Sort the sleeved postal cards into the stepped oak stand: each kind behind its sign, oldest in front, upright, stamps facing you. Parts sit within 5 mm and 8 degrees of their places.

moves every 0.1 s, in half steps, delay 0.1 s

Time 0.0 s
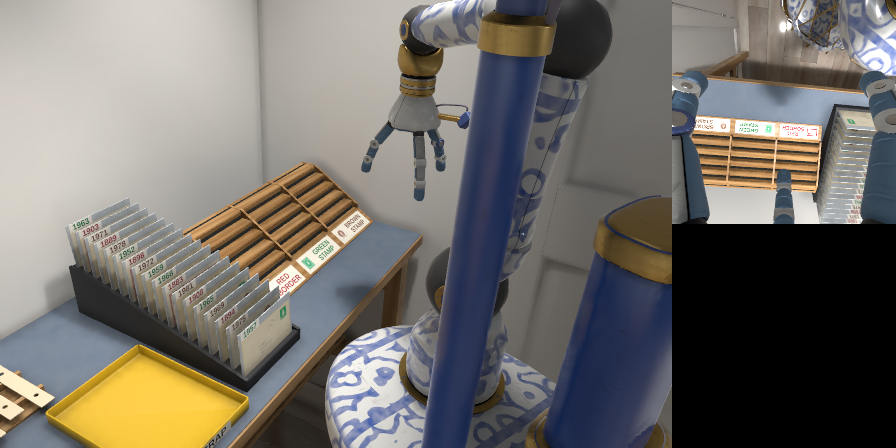C528 R539603484500600500420500440142t500418647i571541647m429541647e567529408

hold
R500494500
R500482500e500482500
R500466500e500464500
R500452500e500454500
R500448500e500456500
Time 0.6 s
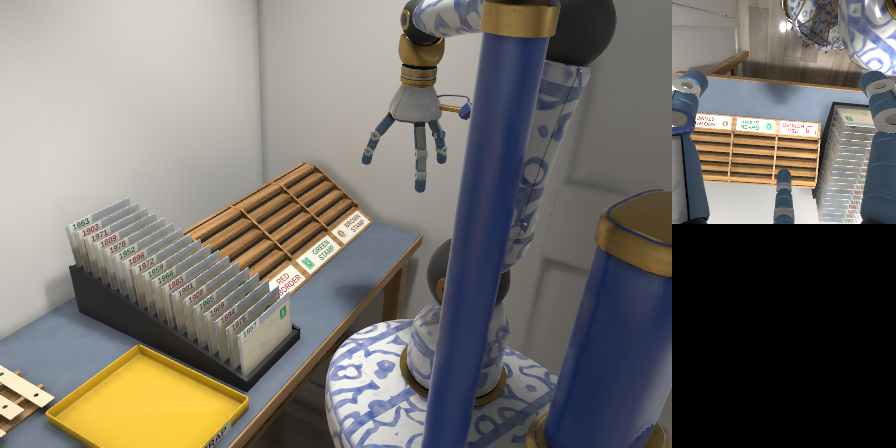C528 R539598484500600500420500440142t500418647i571541647m429541647e567526408

R500450500e500458500
R500454500e500458500
R500460500e500458500
R500468500e499456502
R500484500e497470501
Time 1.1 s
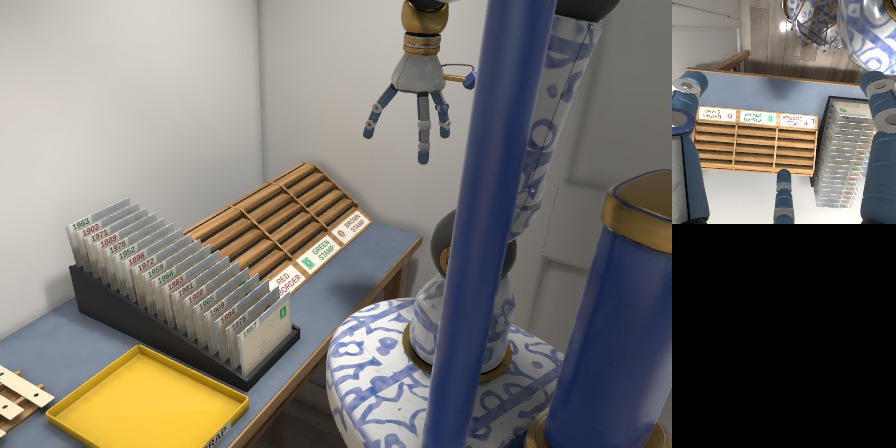C528 R539586484500600500420500440142t500418647i571541647m429541647e568514408

hold
hold
hold
hold
R484500492500512500500t500502500i498499500m502499500
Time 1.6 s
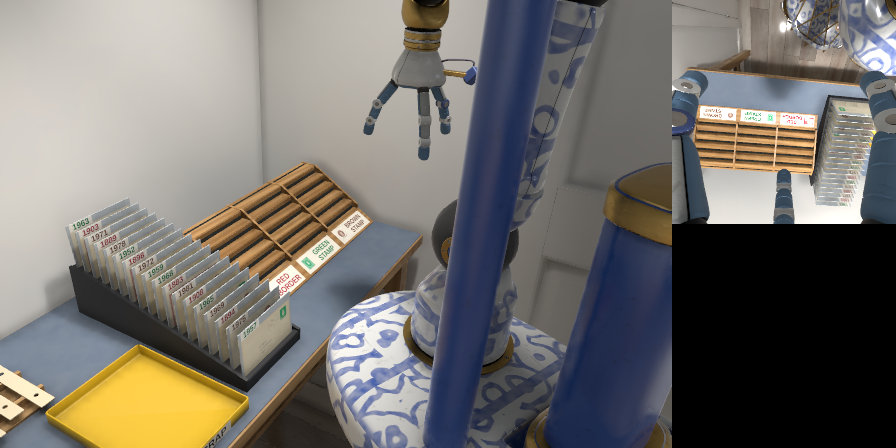C528 R539585484500600500420500440142t500418647i571541647m429541647e567511408

R464500482500528500500t500508500i493496500m507496500
R437498468500544500500t500512500i490494500m510494500
R418498456500558500500t500511500i491495500m509495500
R409500447500564500500t500508500i491495500m509495500
R405500441499564502500t500506500i491495500m509495500
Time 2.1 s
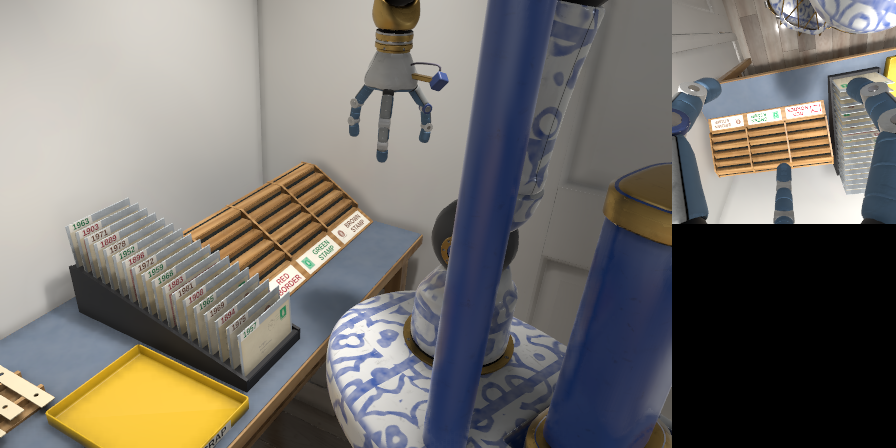C528 R525585476501600500404501471123t500431647i560535647m440535647e566511407

R405500434499562502500t500505500i491495500m509495500
R409500430499560502500t500505500i491495500m509495500
R416500423499560502500t500507500i491495500m509495500
R419500419499560504500t500508500i491494500m509494500
R423500414499560504500t500508500i491494500m510494500
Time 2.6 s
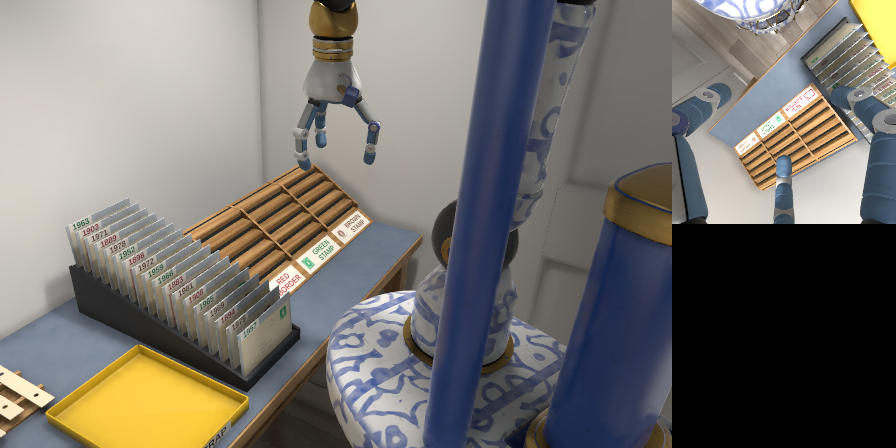C528 R502585458501600501404501526096t500440647i547527647m453527647e563510406

R429500409497560501500t500508500i490494500m510494500
R435498405497562501500t500508500i490494500m510494500
R440498403499564502500t500508500i489494500m511494500
R447500403499564502500t500509500i489494500m511494500
R453500408499562502500t500512499i489494499m511494499
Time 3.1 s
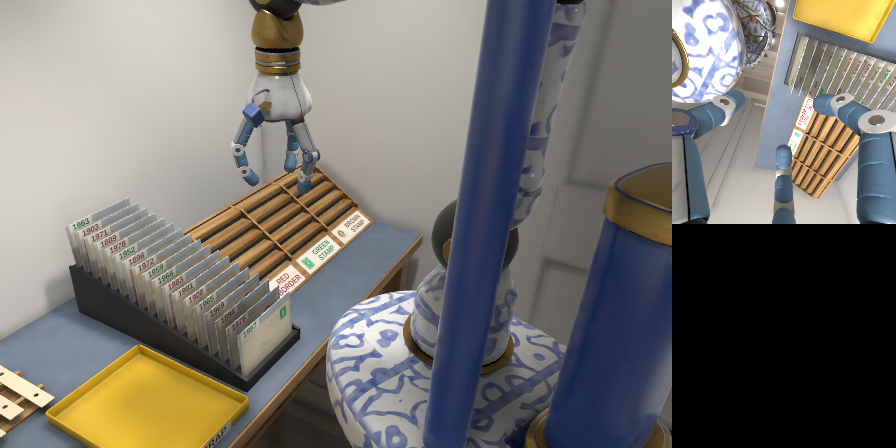C528 R485585434501600501432500574065t500453647i533519647m468518647e560510405

R463500426497552503500t500512499i488494499m512493499
R475500448497538503500t500513500i489494500m511494500
R487498472497522501500t500512500i490494500m509495500
Rt500511500i496497500m504498500
Rt500512500i496498500m503498500
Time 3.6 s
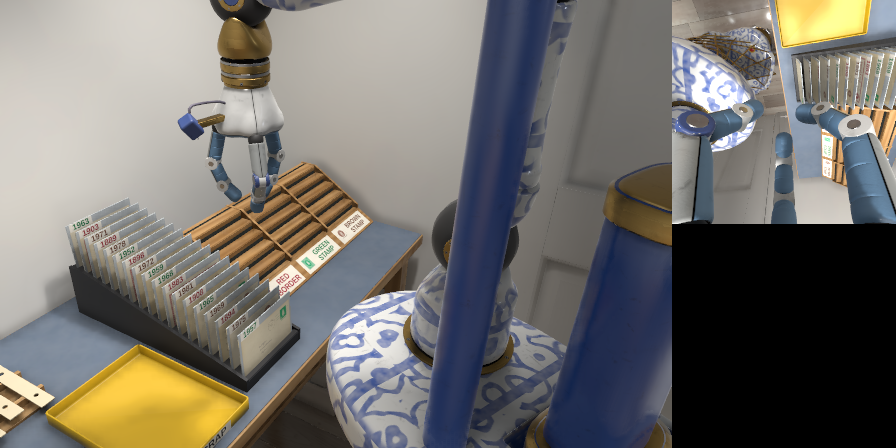C528 R478585419500600500462500593030t500471647i517510647m483510647e557510405

Rt500503499i495497498m505497498
Rt500512495i481489490m519489490
Rt500503500i500499500m501500500 B502498504
Rt500508498i492496496m508496496 B508491515
Rt500516493i483491488m517491488 B518480531
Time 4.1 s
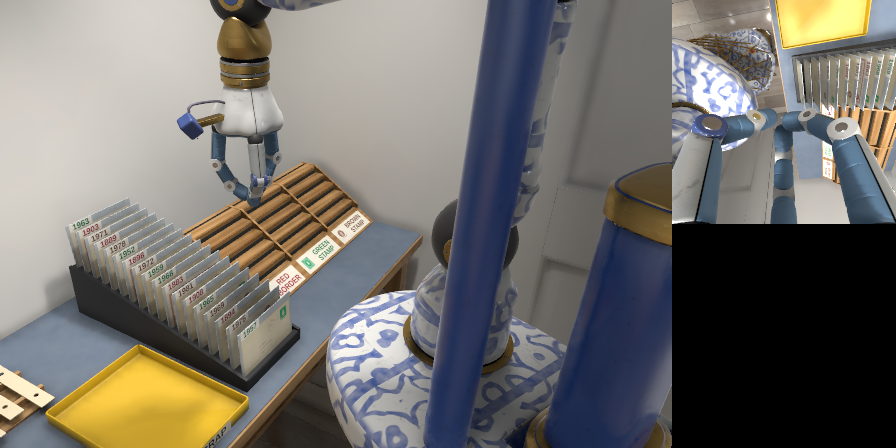C528 R478585419500600500461500592007t500484645i508504644m492505643e557510405

Rt500499502i506504503m494503503 B527470547
B534464559
B540459568
Rt500497501 B542457571
B542457571
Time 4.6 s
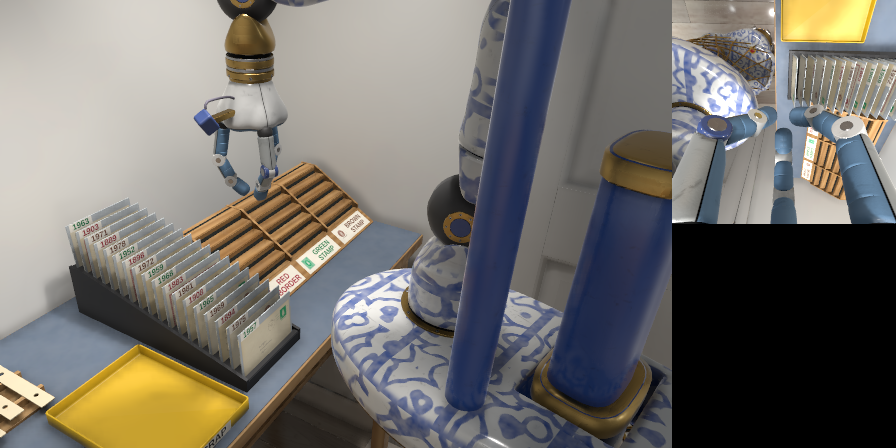C528 R478585426500600500444500583016t500483647i514508646m487507646e559510425

Rm499501500 B539460566
B533466557
B525473544
B516482529
B507492513
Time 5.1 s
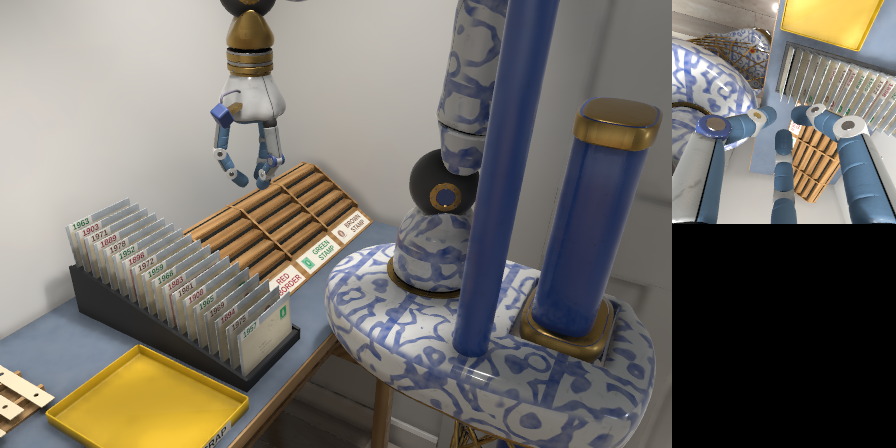C528 R477585434500600500428500570018t500483646i514508647m485508646e556510451

hold
hold
hold
hold
hold
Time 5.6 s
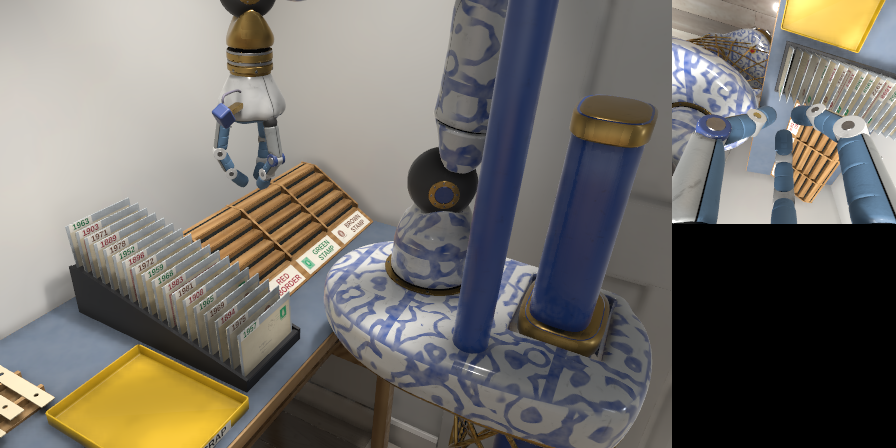C528 R477585434500600500428500569018t500483646i514508647m485508646e556510453

hold
R501514503
R500534506
R500558511500496500500
R499576515502492501500
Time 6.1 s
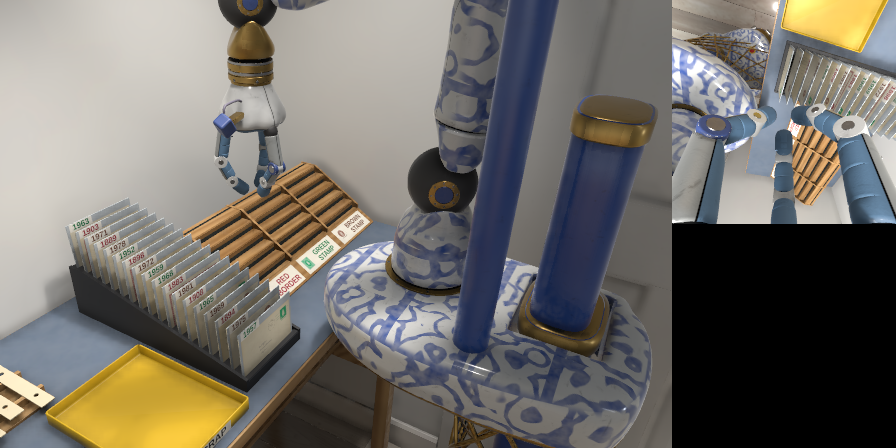C528 R477590434500600500427500569018t500483646i515508647m485508646e555510453

R500590517501488503500
R500596517501486503500
R502600518499484502500
R500598517499484502500
R500598517501484503500
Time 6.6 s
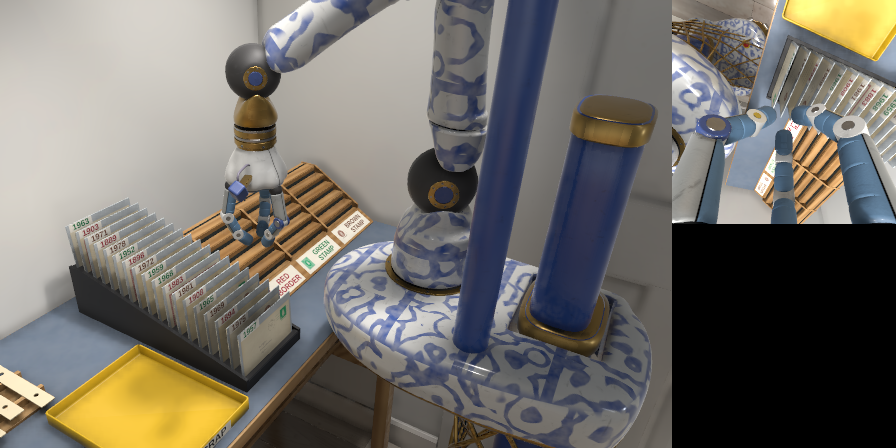C528 R478614439500600500420500560018t500483646i515508647m485508646e547510454

R500598517501484503500
R501598515501486503500
R501594513501488503500
R502578507499492502500
R501560503499496502500
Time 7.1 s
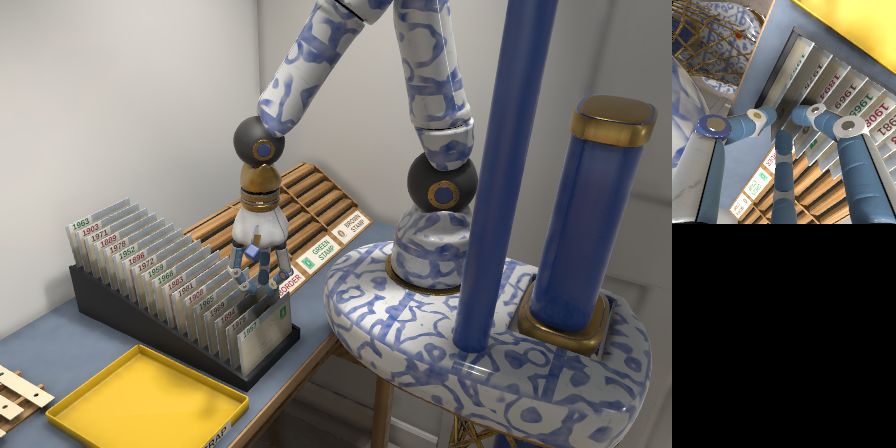C528 R478640443498600501413498549018t500483646i515508647m485508646e529512456

R499532502
R500510500
hold
hold
R501516503
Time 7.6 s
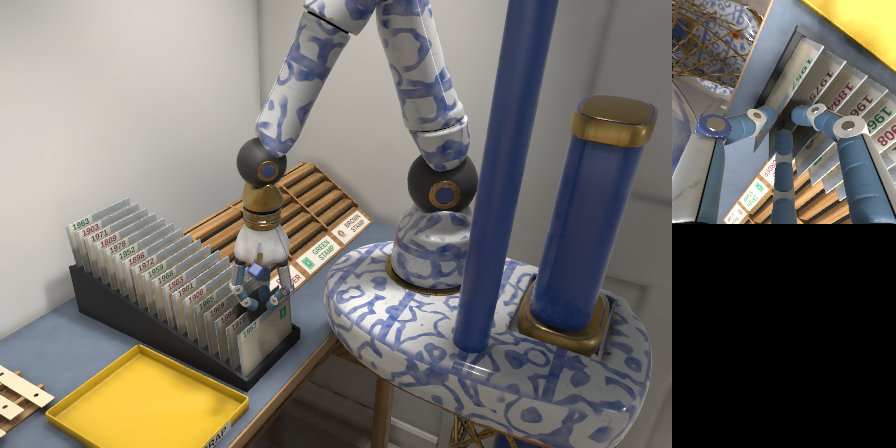C528 R478646443498600501412498548018t500483646i515508647m485508646e521514456

R504532501t500502500i499499500m502499500
R504532500t500503499i495498498m504498498
R508524496t500502500i498499500m502499500
R508516496t500504500i496498500m504498500
R506512496i497498501
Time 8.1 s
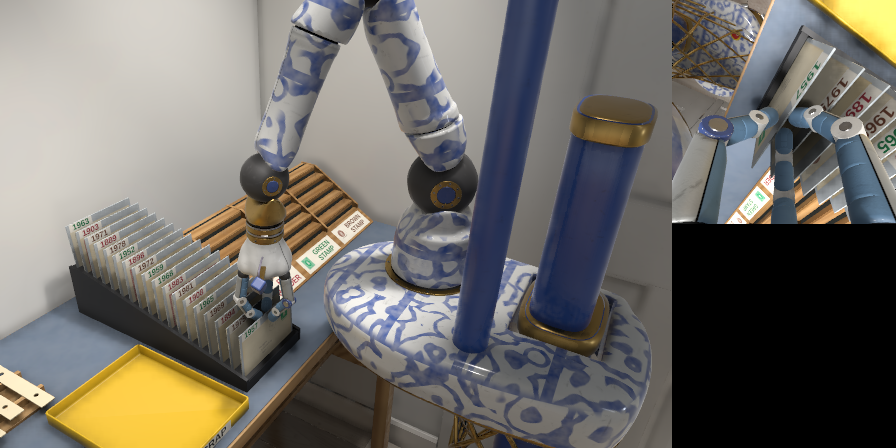C528 R479652442498600501412498548013t500485646i512507646m488507646e516517456

R505506498t500504500i496498500m503498500
Rt500504500i496497500m504498500
Rt500504500i495497500m504498500
R500496500t500499500i499499500m504498500
R501492498m504497500
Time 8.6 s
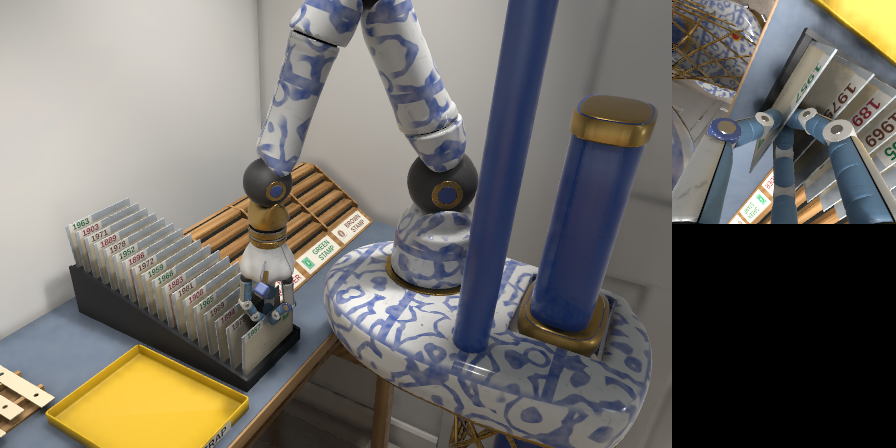C528 R480653442498600501412498548003t500490647i508505648m492505647e514517455

R503484499t500504498i496497497m502498498
R502468501t500508497i491495495m506496496
R503450503501498498500t500511496i487493493m509494493
R513428518i488493493m510494493
R522414534501500498500t500510495
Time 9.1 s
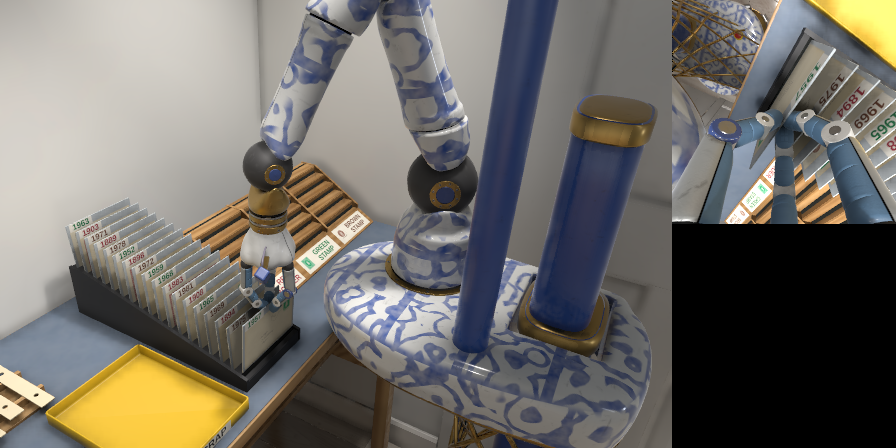C528 R480645442498600501412498548000t500490647i505504646m494504646e522514456

R533412555
R537420572
R535434588501500496500t500509495
R528448596
R518464607
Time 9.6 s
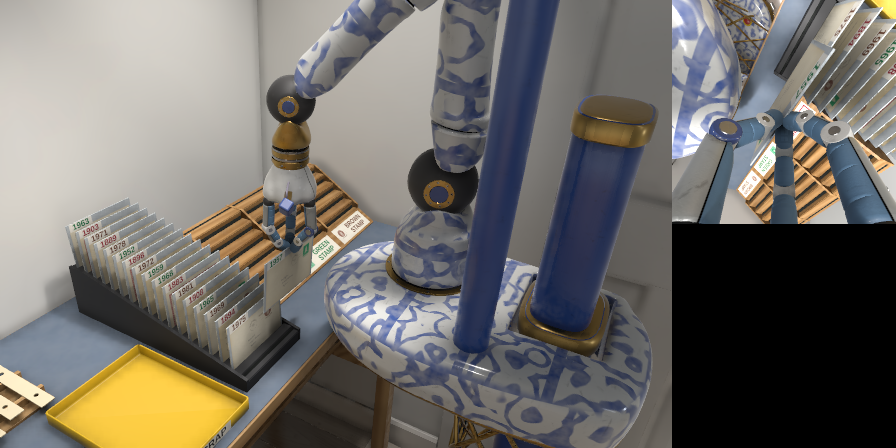C528 R489625460499600501412498548000t500491647i505504646m494504646e550509454

R508478614503502497500
R499490617
R494496619504500495500
R491500621
R491504621
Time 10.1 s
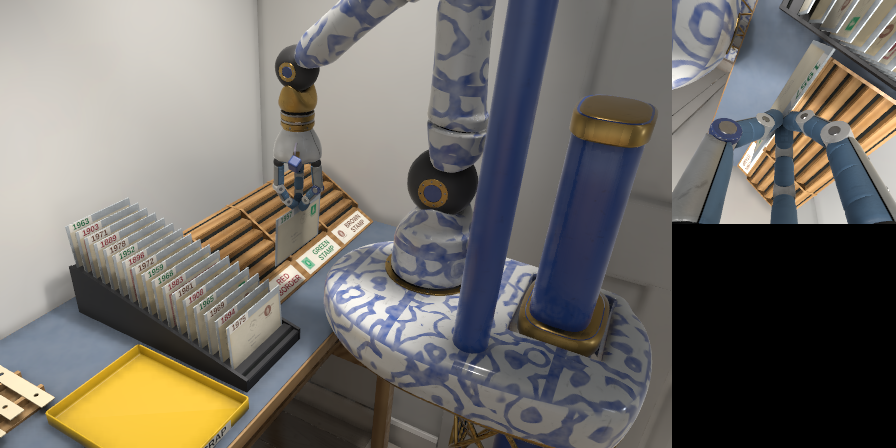C528 R489620489501600501412500548000t500490647i505504646m494504646e549509457

R490508618
R488512617505500498500
R487518619
R488526617
R489536609503500499500
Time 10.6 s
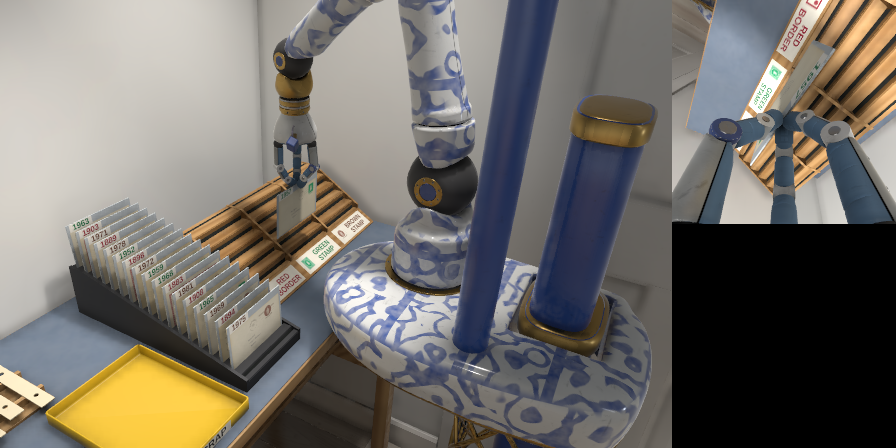C528 R486623519502600502412501548000t500490647i505504646m494504646e533512469

R490546595503502497500
R492550566
R496546535
R499528515
hold
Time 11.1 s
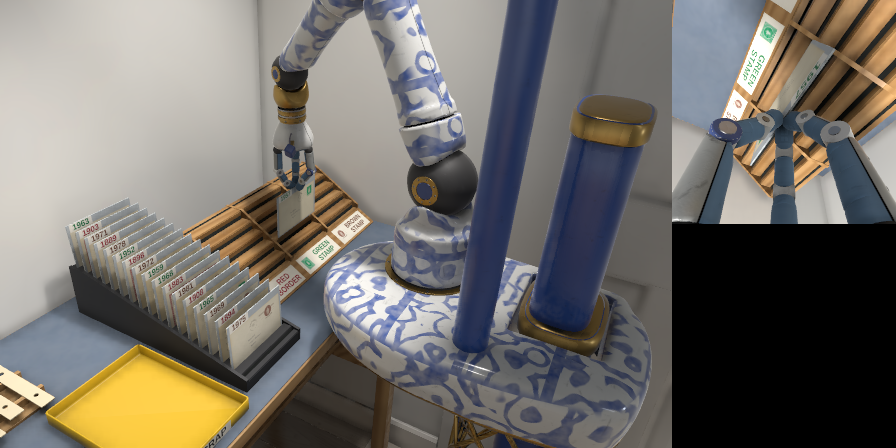C528 R484634536504600503413502549000t500490647i505504646m494504646e520519484

hold
hold
R498498499503498499500
R498498499505496498500
R498506499
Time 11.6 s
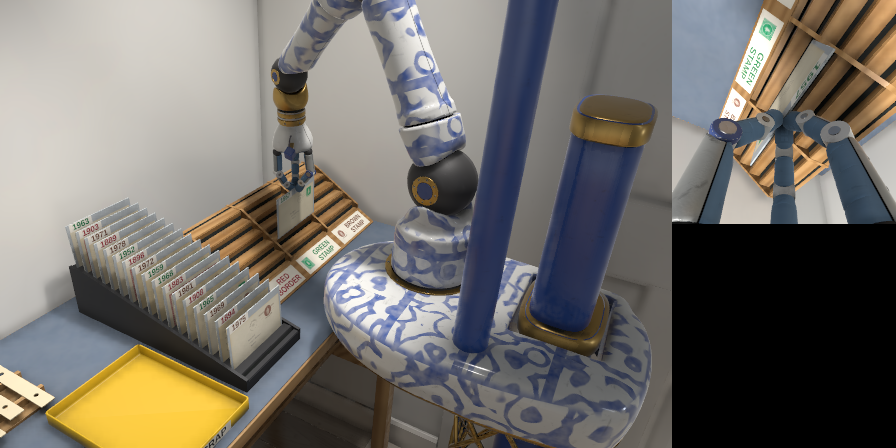C528 R484635536504600505412501548000t500490647i505504646m494504646e520520484

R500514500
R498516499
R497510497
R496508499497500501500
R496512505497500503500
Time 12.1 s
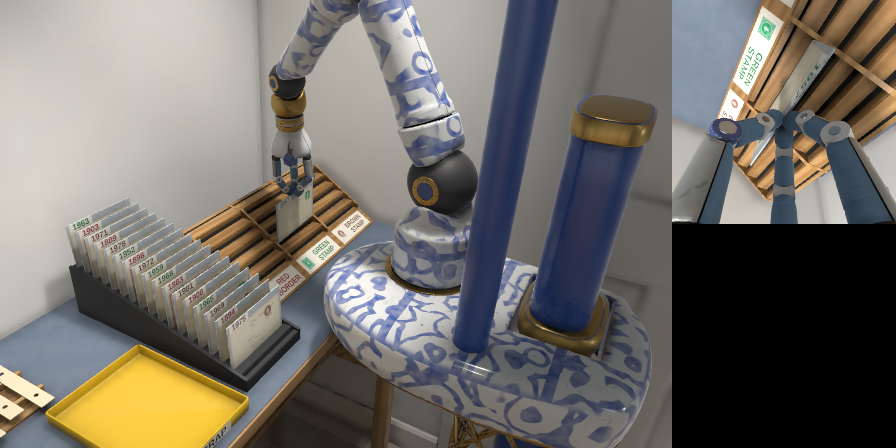C528 R483637536505600506412501547000t500490647i505504646m494504646e518521484

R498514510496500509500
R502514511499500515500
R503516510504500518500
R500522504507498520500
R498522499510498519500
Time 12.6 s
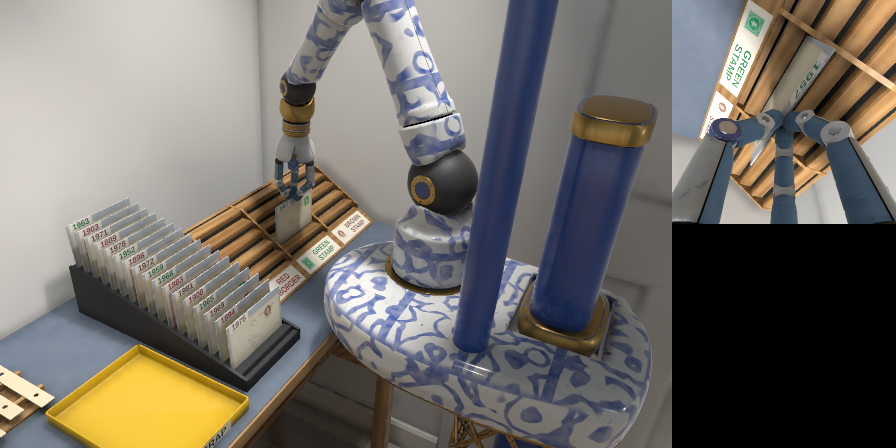C528 R483642538494600506412492547000t500491647i505504646m494504646e520521488

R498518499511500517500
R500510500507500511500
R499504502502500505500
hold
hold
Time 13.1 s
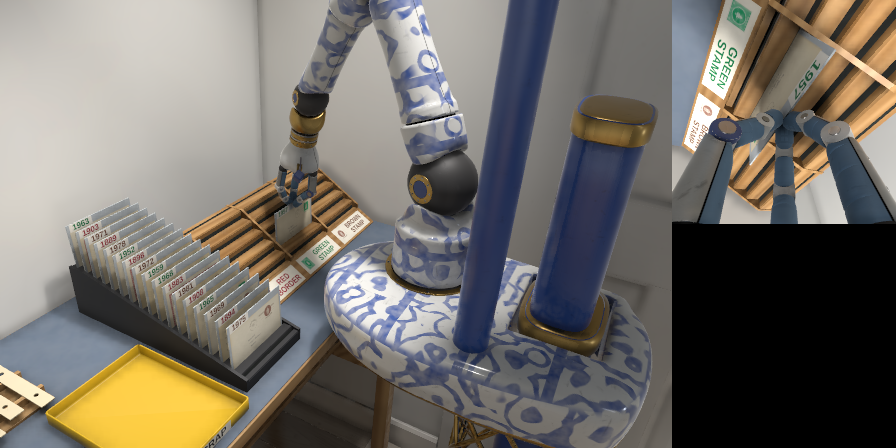C528 R482645538484598511413481546000t500490647i505504646m494504646e523520489

Rt500507497i492495495m508495496
R497500503t500502499i497498499m503498499
R495498502t500499500i501500500m499500500
R495494502t500499500i501501500m499501500
R497480501t500499499i502501499m498502499
R499462497t500499499i502502500
R498442476499500497500t500497499i506504500m495503500
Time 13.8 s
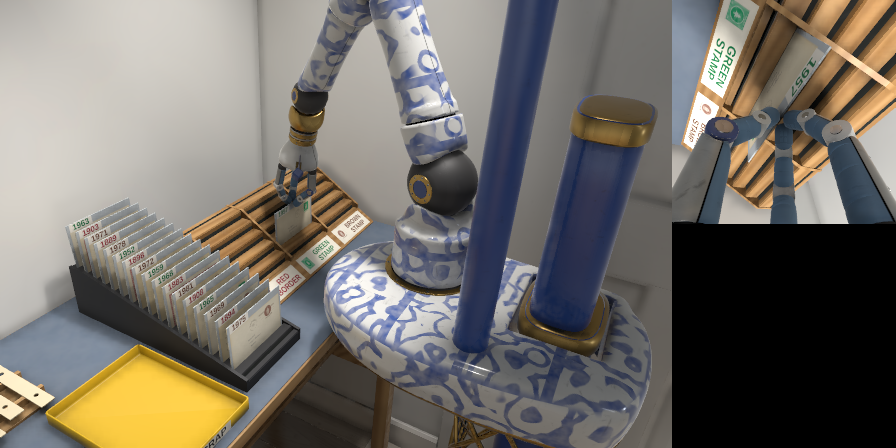C528 R482643538484598511413481546005t500486648i507505646m492505646e524520488

R496432449i507504501m495503501
R492438420497500497500i506503500m495503501
R489454400496502494500
R488470389496502494500
R488482384496500494500
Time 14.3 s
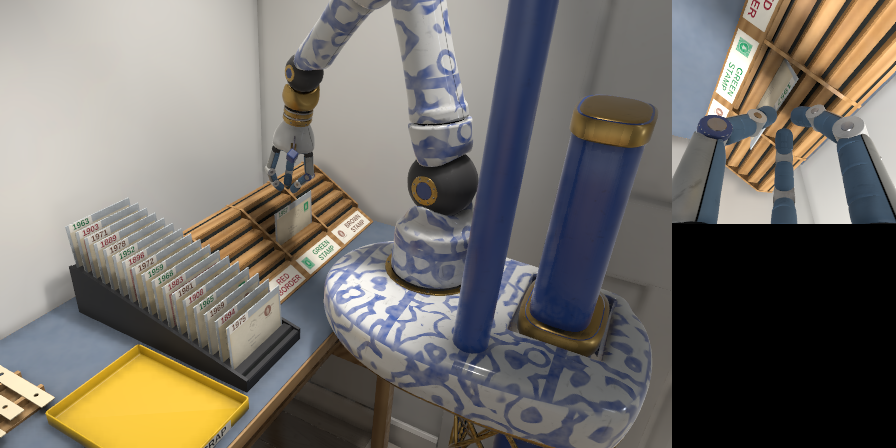C528 R480628523486599510413483546017t500483647i514509646m486508647e532513473

R489492381495500496500
R487500380493500495500
R487506380494500493500
R487510382496500494500
R487514382495500496500
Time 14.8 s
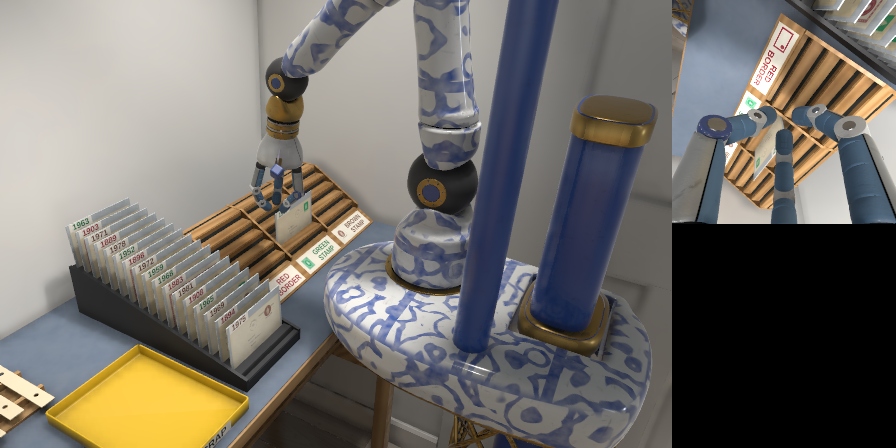C528 R477626493491599507413488547018t500483647i514509646m486509647e539510462

R487518382493500495500
R487526382493500495500
R485534386495500496500
R488546391495500496500
R489556400493500495500
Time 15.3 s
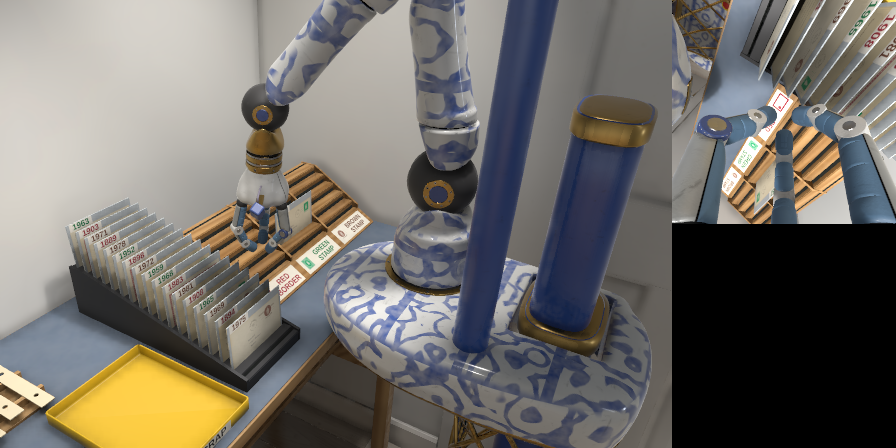C528 R474632462495600504412493548018t500483647i514509646m486509647e535511459

R491560426
R496558454497500497500
R500538478496500499500
hold
hold
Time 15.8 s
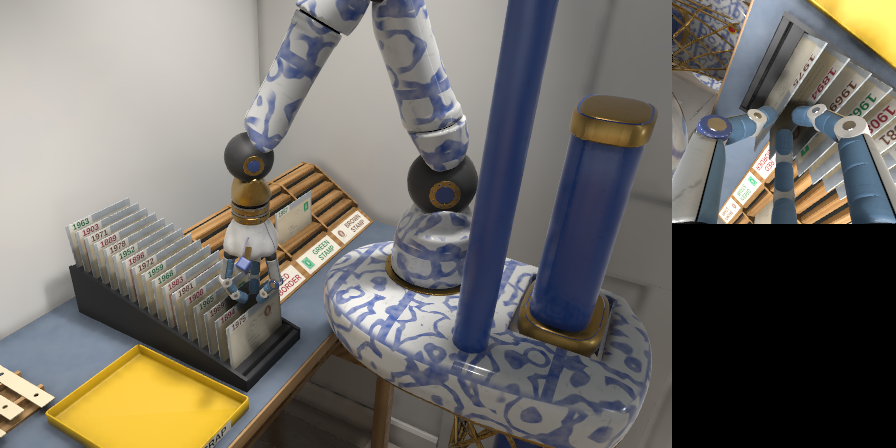C528 R473645446498600502412498548018t500483647i514509646m486509647e519515457

hold
R500514500
R500526500t500502500i499499500m501499500
R503526497t500504498i497497498m504497498
R508520496t500502500i499499500m502499500
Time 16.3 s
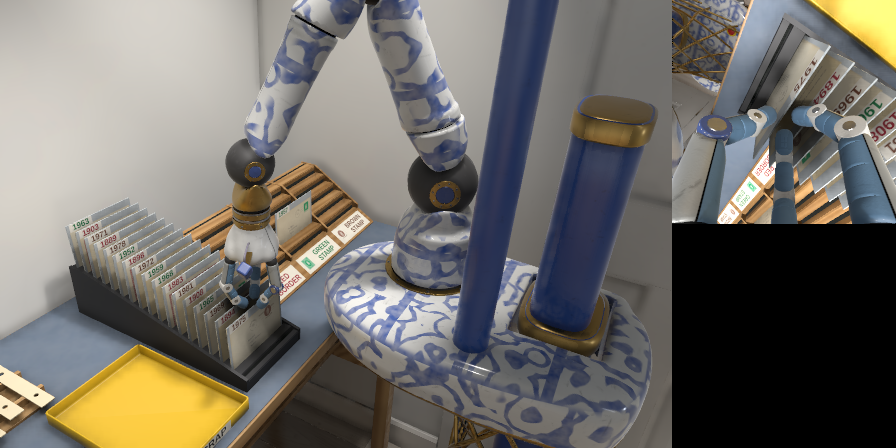C528 R473648446498600501412498548017t500484647i514509646m486509647e516516457

R508516496t500504500i497498500m504498500
R506514496i498499501
R505508498t500504500i497498500m504498500
R505502498t500504500i496498500m504497500
R503498499t500504500i496498500m504497500
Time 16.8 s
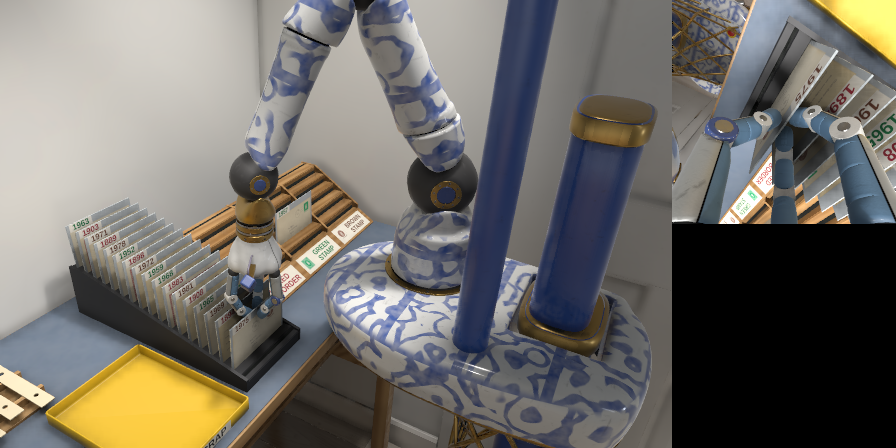C528 R475652445498600501412498548008t500489646i511506646m490506646e513518456

R500496500t500499500i496498500m500499500
R500490500i496497500
R502484501i495497499m499500499
R502468501t500503499i498498499m503498499
R504448501t500508497i496497496m508496496
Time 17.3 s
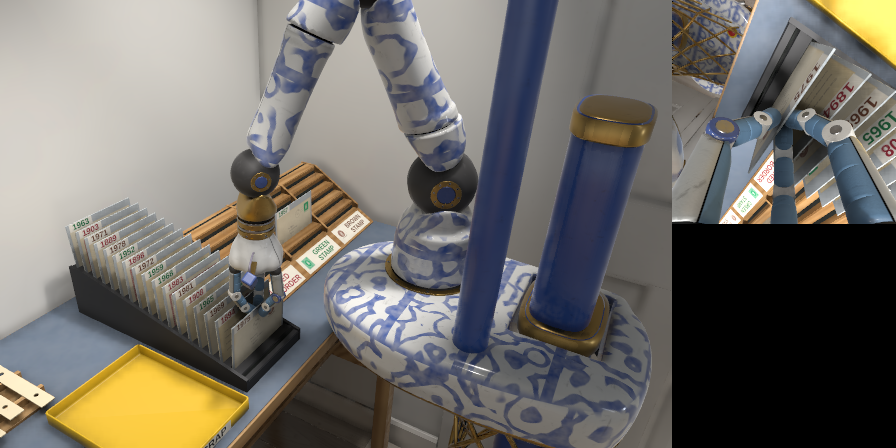C528 R475650445498600501412498548004t500488647i507504647m491505647e515517456

R517428517t500511495i492495494m512494494
R528416538501500498500i491494493m511493493
R539418562
R541428577i490494494
R538438591501500496500
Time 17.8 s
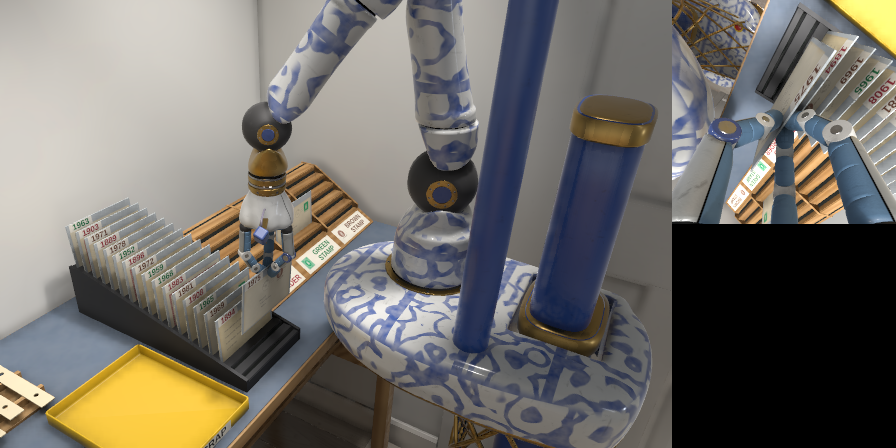C528 R480632452498600501412497548000t500491646i506504646m494504646e537510457

R532446602
R526456608
R520464612
R515472614503502497500
R511476618
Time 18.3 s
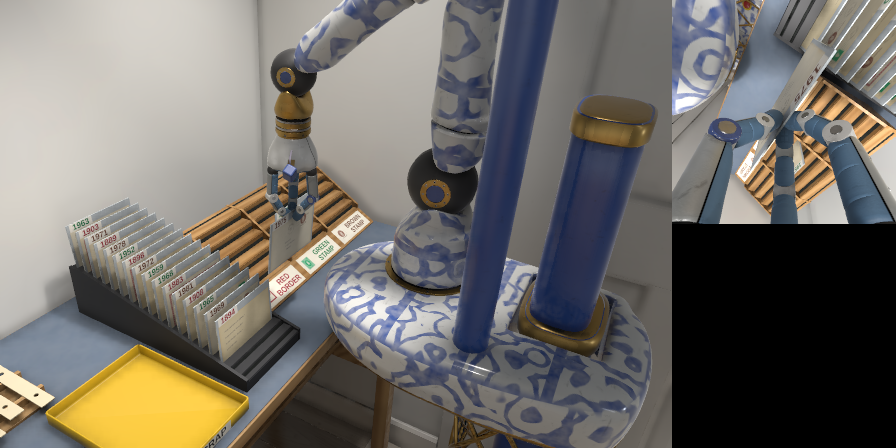C528 R488619478499600501412498548000t500491646i506504646m494504646e552510456

R508480621503500497500
R506482620
R504486621503500497500
R502488620
R501492622
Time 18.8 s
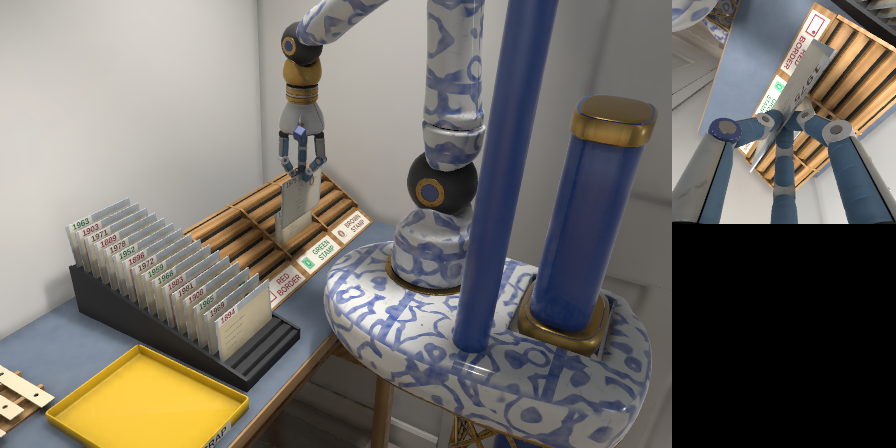C528 R490614508500600501412500548000t500491646i506504646m494504646e544510462

R501496622505500498500
R499498621
R499502621
R499506621503500499500
R499510621
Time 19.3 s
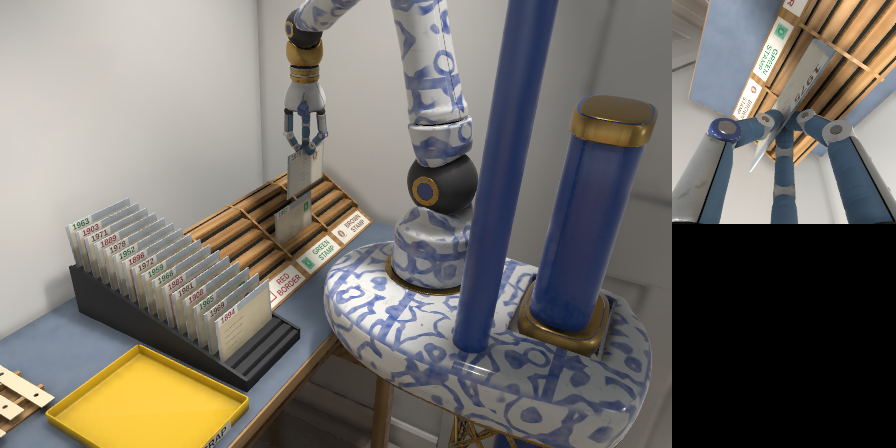C528 R489612539501600502412500548000t500491646i506504646m494504646e530514476

R499518621
R501526618505500498500
R502538610
R502548597
R503552567
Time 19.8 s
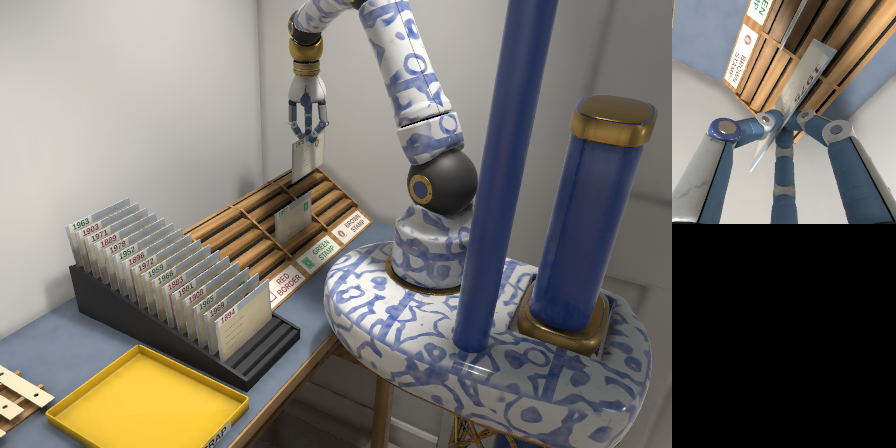C528 R489617569503600503412501548000t500491646i506504646m494504646e519526497

R501548537
R501530515503500499500
hold
R500502500
hold
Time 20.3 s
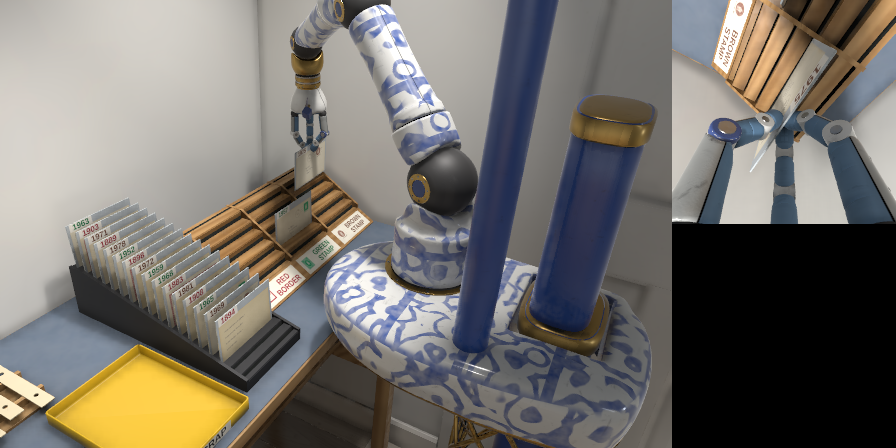C528 R490627579504600504412501548000t500491646i506504646m494504646e516534506

hold
R500504500503502499500
R498508499507504498500
R499514497
R501516498
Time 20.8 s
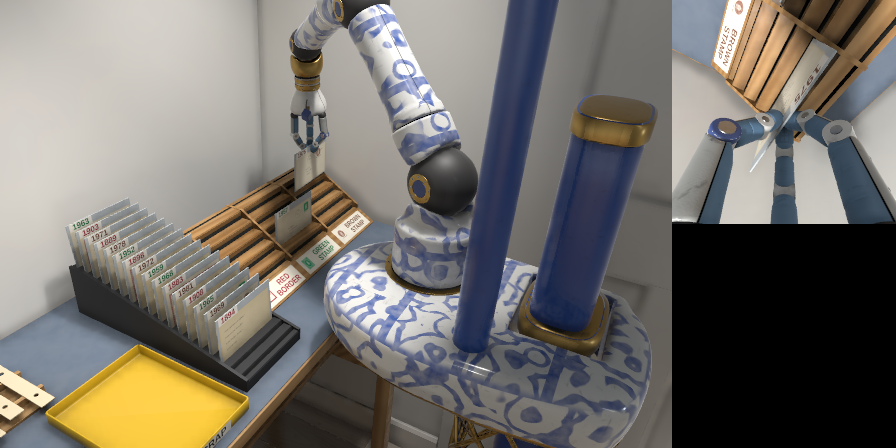C528 R489628578504600506413500549000t500491646i506504646m494504646e515533505

R501514498
R497512497
R496510499498500499500
R496512505497500501500
R498514510497500507500
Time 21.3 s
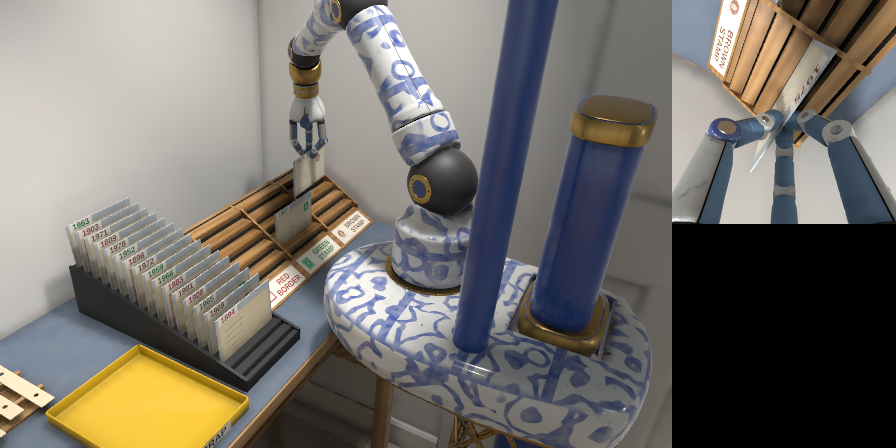C528 R489631578505600507413501550000t500491646i506504646m494504646e514534505

R500514511499500515500
R501516509504500518500
R500520504507500520500
R500520500510500519500
R500518500509500516500
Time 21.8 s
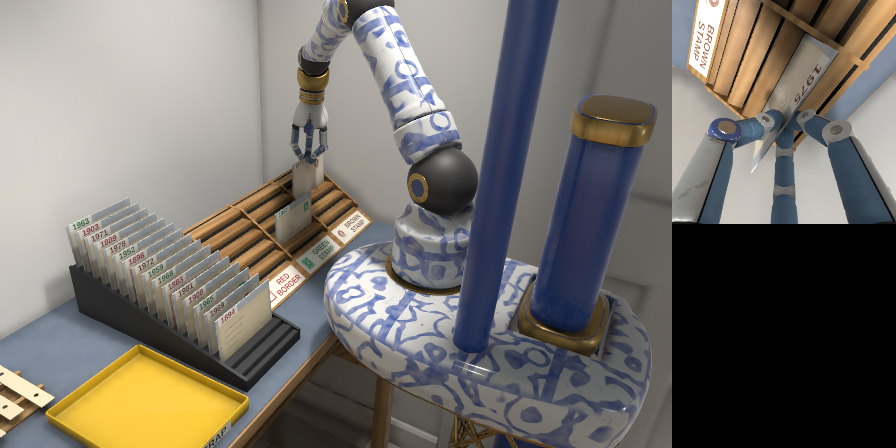C528 R488636580493599508414490550000t500491646i506504646m494504646e518534508

R500512500507500511500
hold
hold
hold
Rt500504498i495497497m505497497
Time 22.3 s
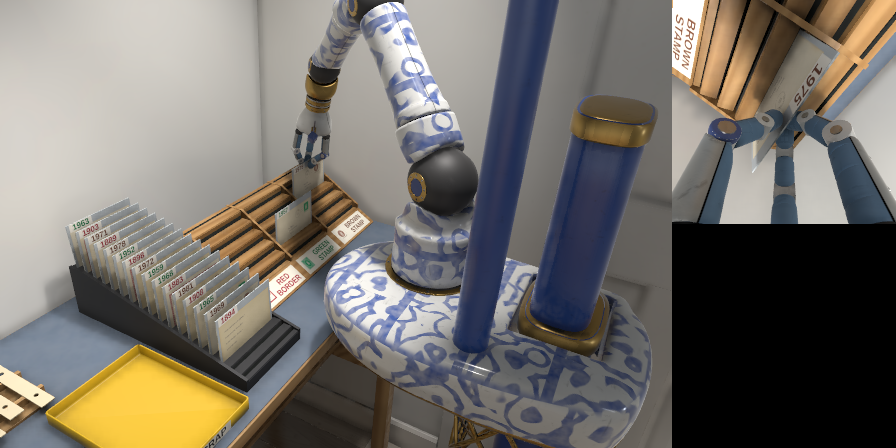C528 R488638580485598513415481549000t500490646i506504646m494504646e521533508

R497500501t500501500i499500500m501500500
R496498500t500499500i501501500m499500500
R496494500t500499500i502501500m499501500
R497482501t500498499m498501499
R499466497500498500500t500499499i502501500m498502500
R498444482498494499500t500496499i506503500m494503500
R495430462499488497500t500495499
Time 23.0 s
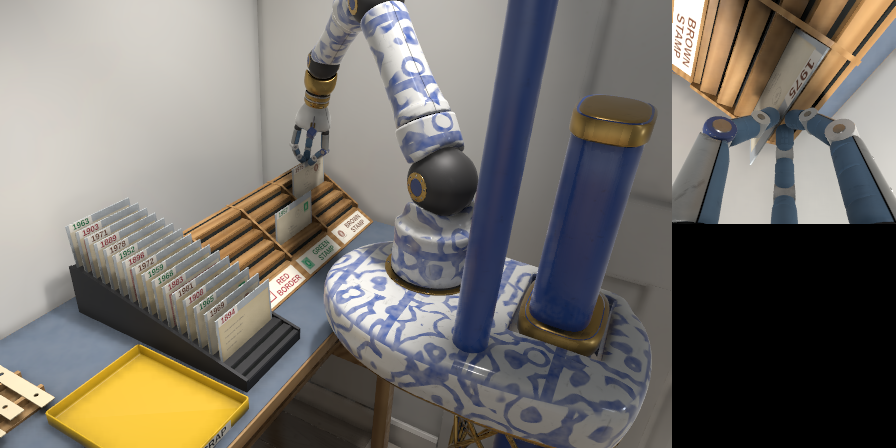C528 R488634580485598512415481548006t500486647i508505646m492506646e522531506

R491436433497474497500t500497500i505503500m495502500
R488450408497460497500
R486466396498442495500
R485480392498426495500
R484494389498416493500
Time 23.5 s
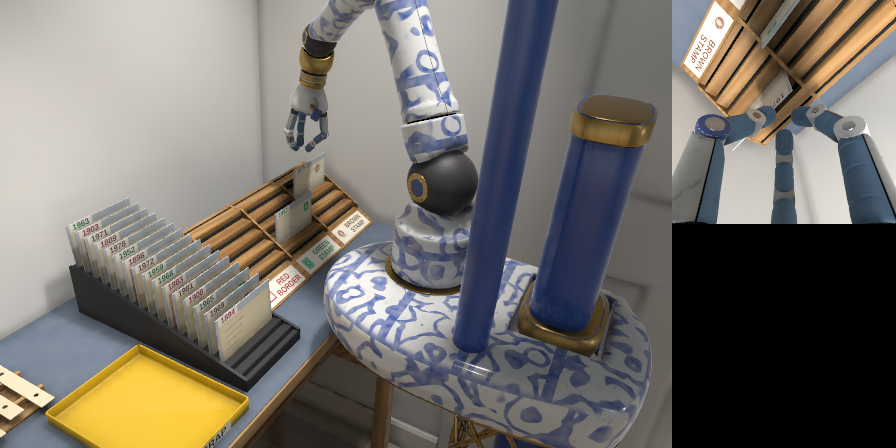C528 R485620561484599507404483522018t500483646i514509646m486509646e527521492

R484502389498412493500
R483508387498410493500
R484512389498412495500
R483512387500412496500
R483512387501412496500
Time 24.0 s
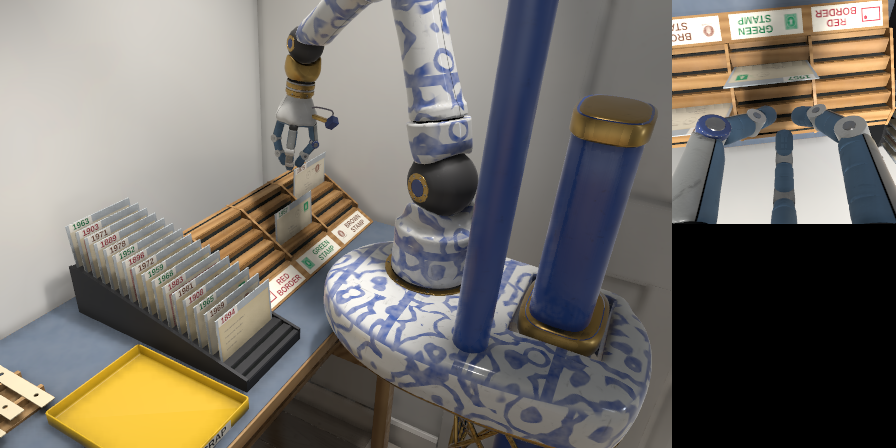C528 R481620532489599496415488448018t500483646i514509646m486509646e532515481

R484512389502412494500
R484512389501412496500
R484512389503412497500
R485514387503412497500
R482516389503412499500
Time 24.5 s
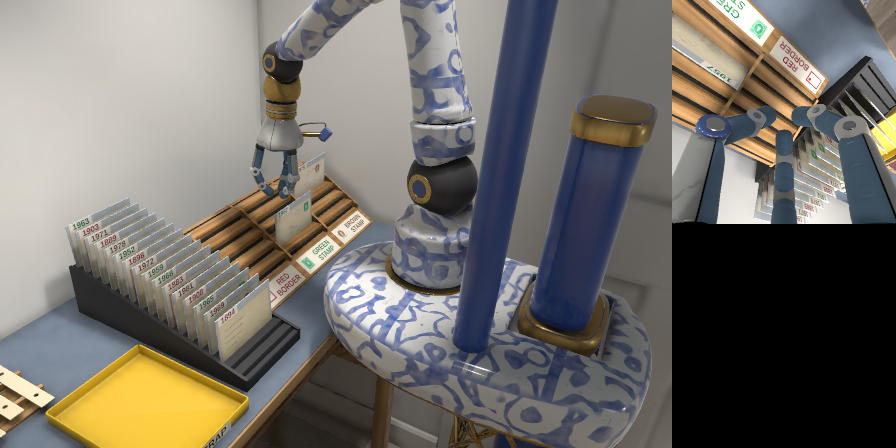C528 R477624503497600494478493403018t500483646i514509646m486509646e534512471

R483516391503414499500
R483518391504414501500
R484522389504414501500
R486528390503418503500
R484532394501426503500
